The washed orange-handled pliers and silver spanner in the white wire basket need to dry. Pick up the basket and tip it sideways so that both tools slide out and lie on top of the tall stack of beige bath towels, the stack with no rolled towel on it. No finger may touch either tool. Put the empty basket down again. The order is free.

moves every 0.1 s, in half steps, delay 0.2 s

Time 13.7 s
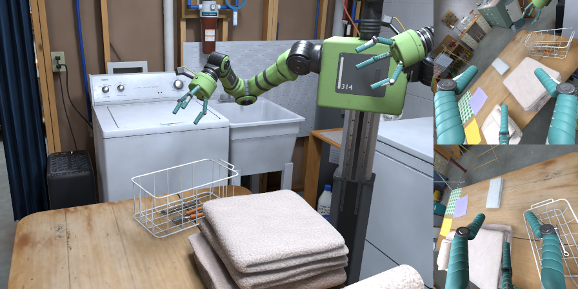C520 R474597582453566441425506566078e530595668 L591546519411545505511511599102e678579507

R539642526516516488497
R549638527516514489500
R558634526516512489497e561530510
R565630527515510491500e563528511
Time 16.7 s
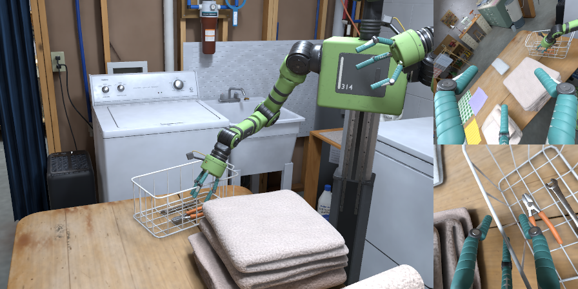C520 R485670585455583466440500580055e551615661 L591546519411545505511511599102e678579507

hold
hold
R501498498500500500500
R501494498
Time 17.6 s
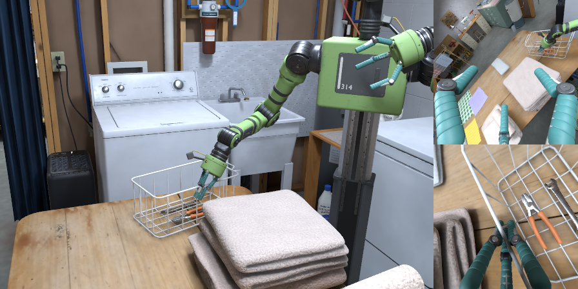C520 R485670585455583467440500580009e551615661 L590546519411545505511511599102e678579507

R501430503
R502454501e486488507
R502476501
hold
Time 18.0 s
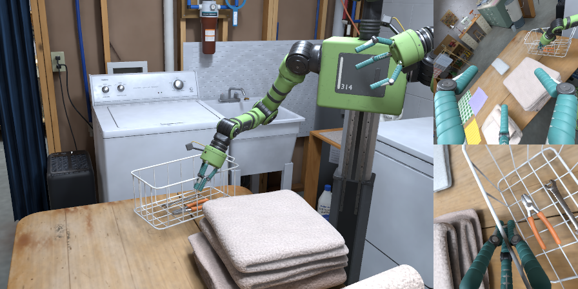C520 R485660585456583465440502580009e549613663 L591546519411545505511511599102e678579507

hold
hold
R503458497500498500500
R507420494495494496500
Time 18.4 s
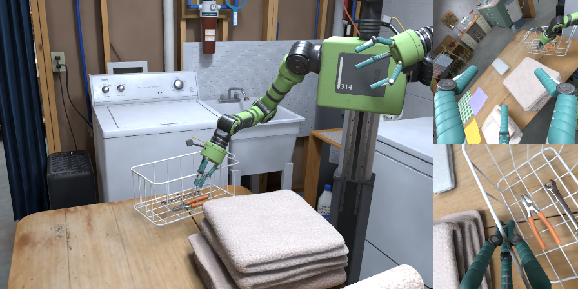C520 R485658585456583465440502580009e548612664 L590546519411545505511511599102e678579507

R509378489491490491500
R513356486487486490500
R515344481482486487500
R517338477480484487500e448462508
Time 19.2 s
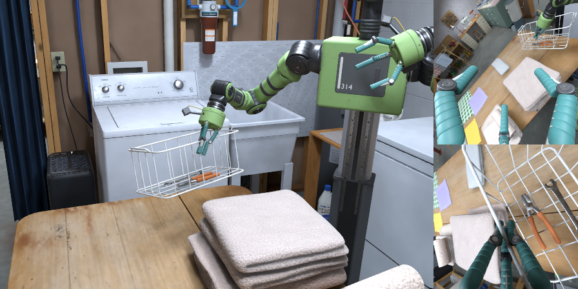C520 R488623581473581448434524571009e538603667 L591546519411545505511511599102e679579507

R534356449470482469500e435470464
R538372445469480466500e442476463
R540398441468480464500e454482462
R543420438469480462500e464492462
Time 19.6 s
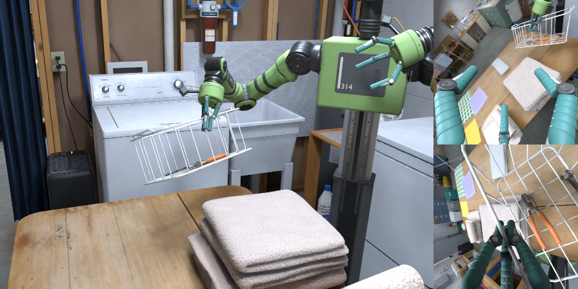C520 R492601574491574434433545559009e528599662 L591546519411545505511511599102e679579507

R544442432471482461500e471498461
R546456426474482460500e476502461
R549468419475480458500e479506458
R555474415476480456500e485512454
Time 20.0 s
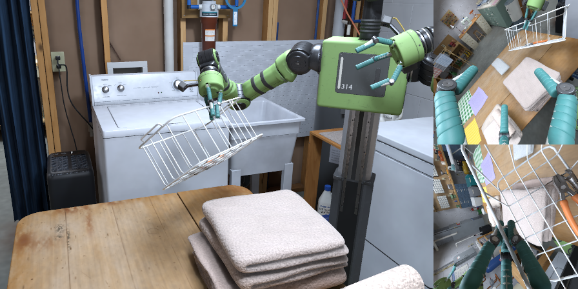C520 R498589564513562423439567543009e521597656 L591546519411545505511511599102e679579507

R561480413476480456500e490518449
R568486412478480455500e497526444
R578498410479480453500e507538440
R589508408480480452500e519548434
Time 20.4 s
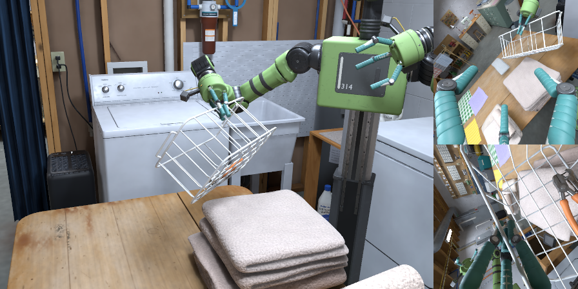C520 R506586551534545418453584527009e518598649 L591546519411545505511511599102e679579507

R599522406480480452500e534560430
R604532409483480451500e549568425
R601538416483480449500e559568428
R587538427484484447500e565564433
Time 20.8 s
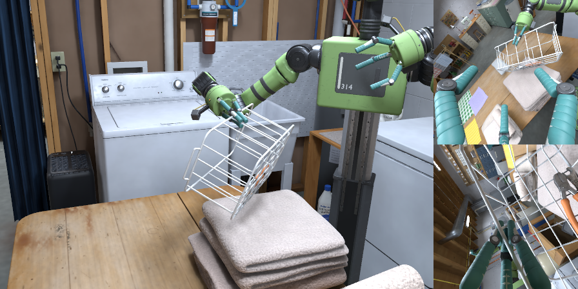C520 R519588537551527418472595514009e520604639 L591546519411545505511511599102e679579507

R560532448485488445500e566556446
R530526467486492443500e563548458
R501518487488496444500e553538469
R481514503488498444500e546530477
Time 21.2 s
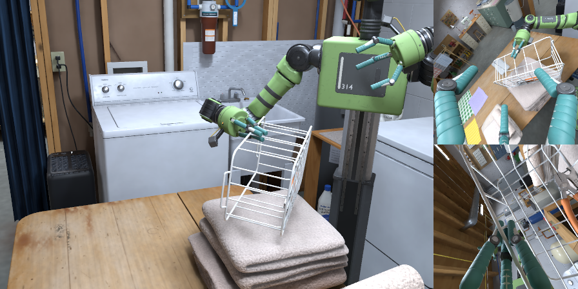C520 R530594526562505421497600504009e529614628 L591546519411545505511511599102e678579507

R467512509488500444500e539524480
R463512514487500446500e535520481
R461514513486500448500e531516479
R462510511485500450500e528514475
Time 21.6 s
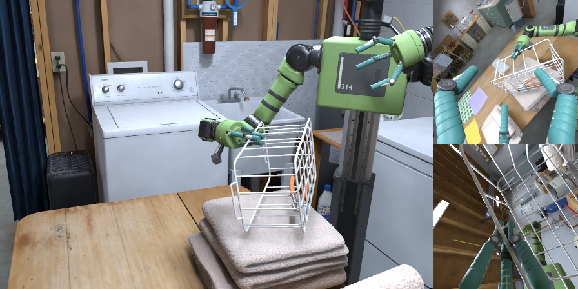C520 R528597526561484423524597498009e536619624 L591546519411545505511511599102e679579507

R465516510487500450500e527514475
R466518511488500453500e525512474
R468522512487500455500e523510473
R471524511487500455500e521508472
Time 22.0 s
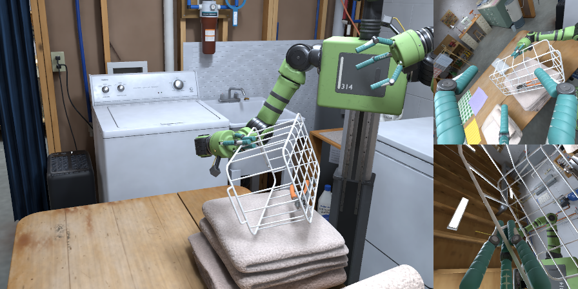C520 R522600528555465425545589492009e539620621 L591546519411545505511511599102e679579507

R474524508488500458500e523508473
R482520505489500460500e524510476
R492510503490502463500e527512479
R502502501491502465500e532514483
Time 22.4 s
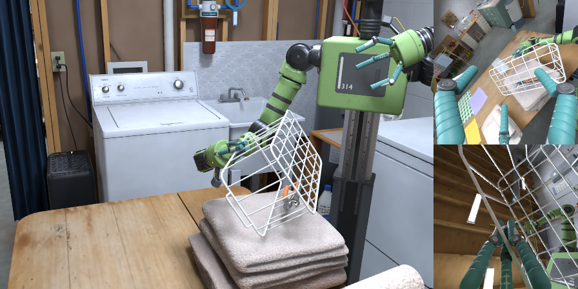C520 R517604529547450427562577487009e542622617 L591546519411545505511511599102e679579507

R510496498491500467500
R514490498493500473500
R512490497494500480500
hold
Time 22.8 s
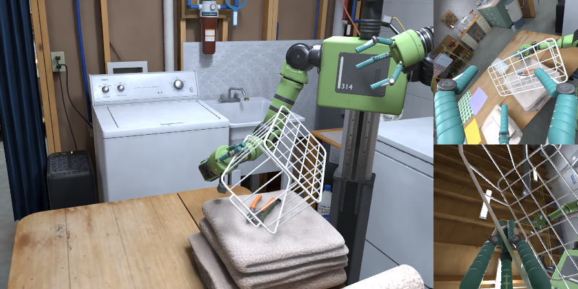C520 R517605529537440430574566483009e547623614 L591546519411545505511511599102e679579507

hold
hold
hold
R502482501501502507500
R501468503505502518500
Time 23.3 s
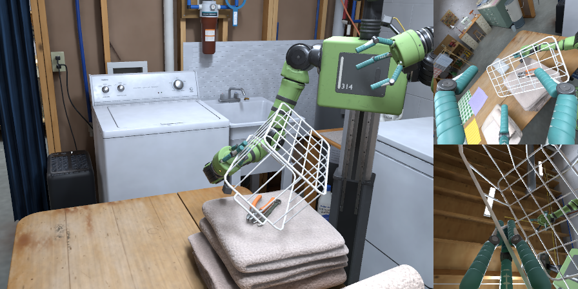C520 R518604529534437431577561482009e550624614 L591546519411545505511511599102e679579507

R499452506510504531500
R498446510513506539500
R497442512514508543500
R494444513515508546500
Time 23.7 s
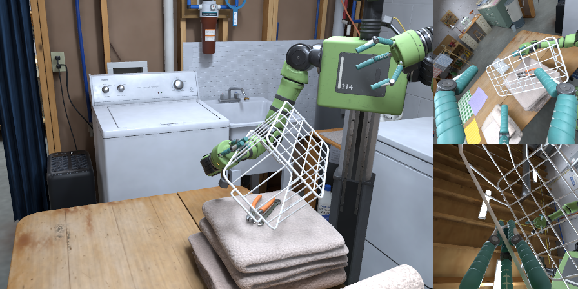C520 R518600529540444428569570484009e548624616 L591546519411545505511511599102e679579507

R493448515515508546500
R493452516515508546500
R492456518515510546500
R489460519517512545500
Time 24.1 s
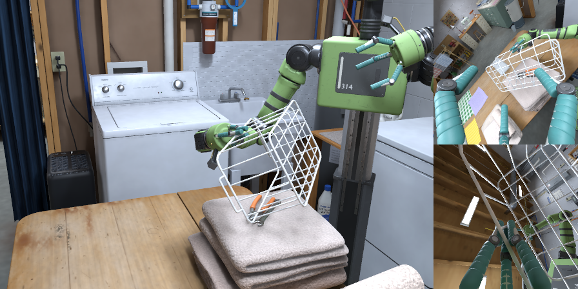C520 R517592531549463421548587488009e540621623 L591546519411545505511511599102e679579507

R488462523517512545500
R487464525517514545500
R483466528517514545500
R482468529517514545500e461458548
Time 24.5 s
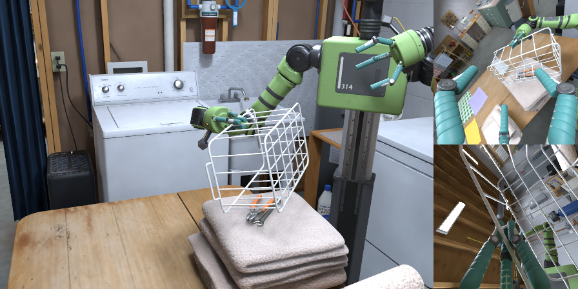C520 R516586534551484416523597496009e532616631 L591546519411545505511511599102e679579507

R481472533517514545500
R479474537520514544500
R477478538520516544500
R475482541522516543500
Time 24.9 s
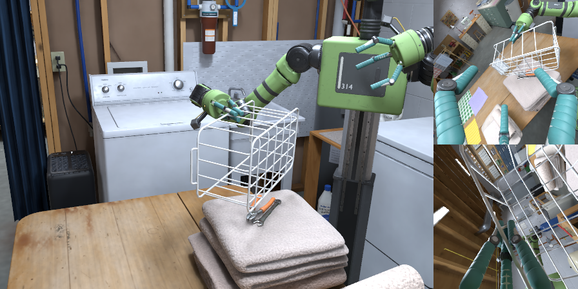C520 R513582538546506411498600505009e525609639 L591546519411545505511511599102e679579507

R474488543522514543500
R472494547525514542500
R468500552527514543500
R465508559528514541500
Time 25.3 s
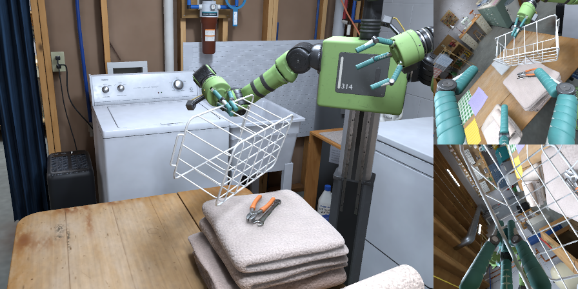C520 R509580545535527410475595519009e520600648 L591546519411545505511511599102e679579507

R462514566530514542500
R460522570530516540500
R457528573532516541500
R457536573533516539500
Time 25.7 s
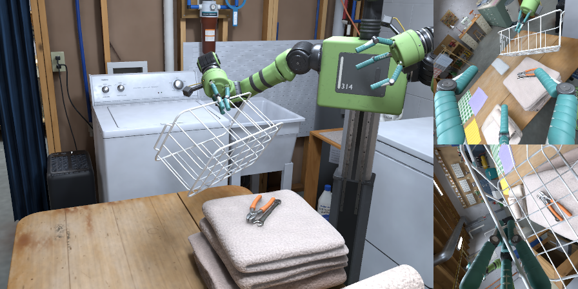C520 R504582553520546414457583535009e518594654 L591546519411545506511511599102e679579507

R457546571536514538500
R461558568536512538500
R462574564538512537500
R466590561538512537500
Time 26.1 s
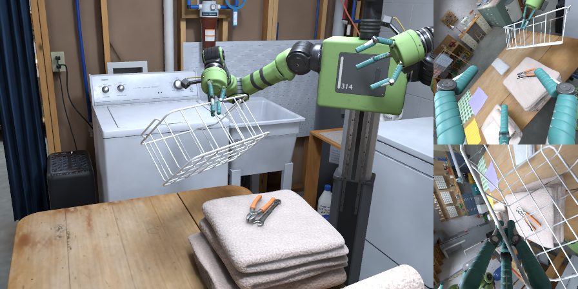C520 R497587564501563422445565552009e520591660 L591546519411545505511511599102e679579507

R468608558538512537500
R471624555537512534500
R473634551536510532500
R476640548535510529500
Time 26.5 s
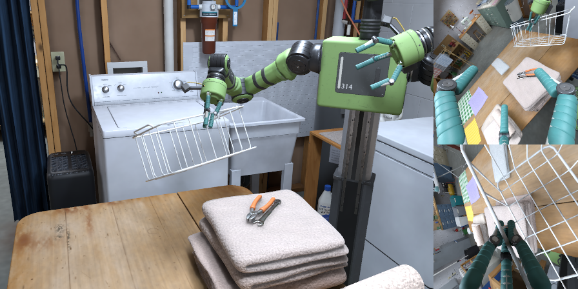C520 R492602573483575436438542566009e525592665 L591546519411545505511511599102e679579507

R479642543532510525500
R481642538531510523500
R485640533527508519500e528522506
R488638527524506515500e525524498
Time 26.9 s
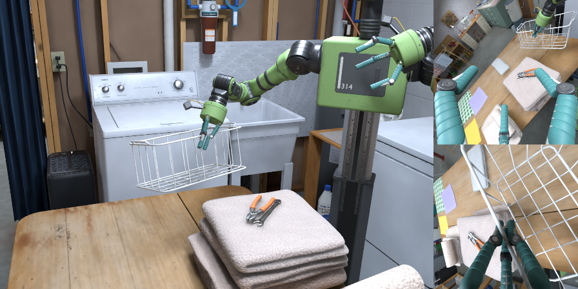C520 R487624580468581451438521575009e532596670 L591546519411545505511511599102e679579507

R492634523520504513500e525528494
R494628517517504510500e524534485
R497620512514504508500e523536482
R499608508511502505500e522536479
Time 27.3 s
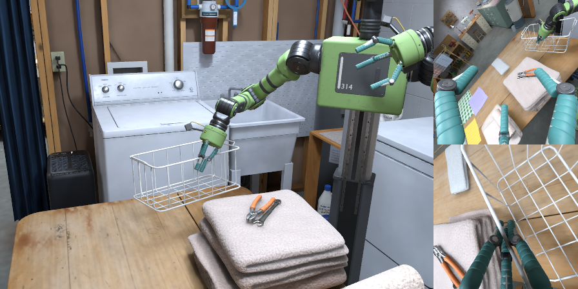C520 R485645584460583461439508579009e537600670 L591546519411545505511511599102e679579507

R499594506e520530480
R501578503e517526481
R501562503505500502500e512522483
R502548501e511518485
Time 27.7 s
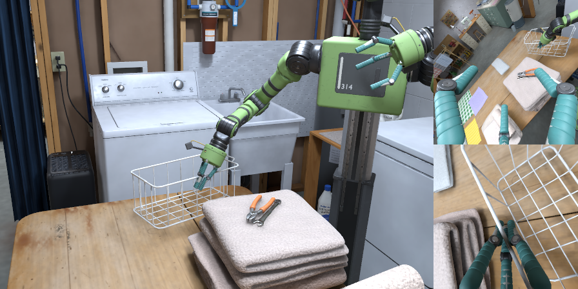C520 R485662585457583465440503580009e541605667 L591546519411545505511511599102e678579507

R501530503e507512490
Re504506495
R501508503
R501504503e502500501
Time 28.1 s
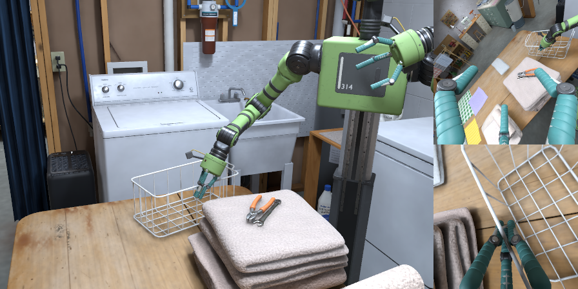C520 R485669585456584466440501580009e542608665 L591546519411545505511511599102e678579507

Re501500503
hold
R502502501501500503532
hold
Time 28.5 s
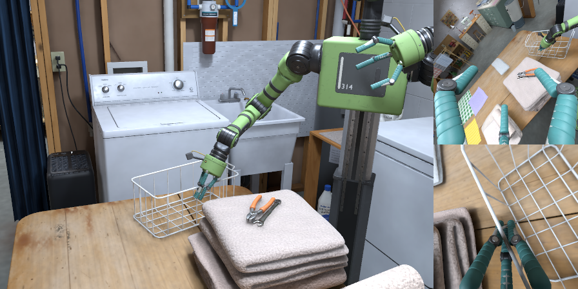C520 R485670585456584467440501580009e543608664 L591546519411545505511511599102e679579507

R502500501499500502500
hold
R502498501500500500525
R508484506500500500500
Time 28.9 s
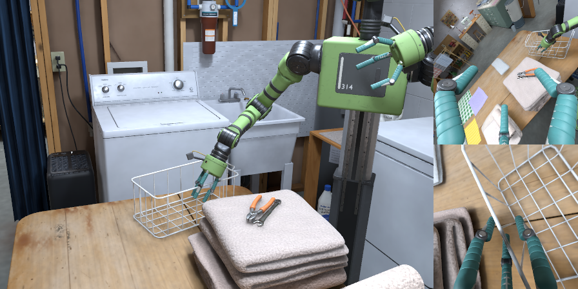C520 R485670585455583467440500580041e543609664 L591546519411545505511511599102e678579507

R518466514500500500535e504482526
R532434525e509468543
R544406535499500502525e514456557
R551386538
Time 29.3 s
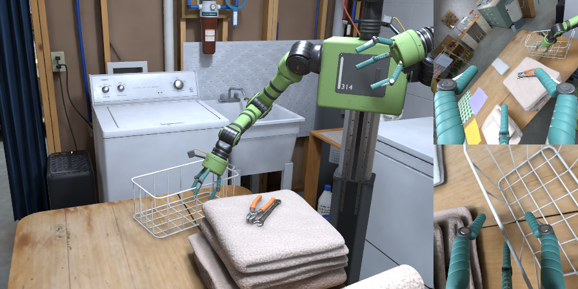C520 R486668586455583467440500580085e544608666 L591546519411545505511511599102e678579507

R551380538
R544394533
R533416524
R521448516
